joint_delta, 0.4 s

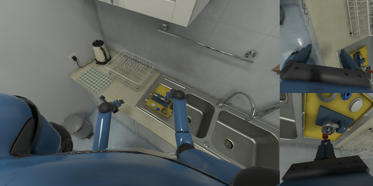R joints -8 9 90 0 -66 0, 609 -137 982, 53 8 -84, -15 99 -1, 6. L joints 10 -18 118 5 -71 -146, 435 257 983, 51 0 -86, 60 -72 35, 94. Torso joints 845. Base. Camera 98 14 1757, 53 10 -84, 19 -98 0

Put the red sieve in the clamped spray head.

R487498500503502504494 L501500500501500499500 B500500500
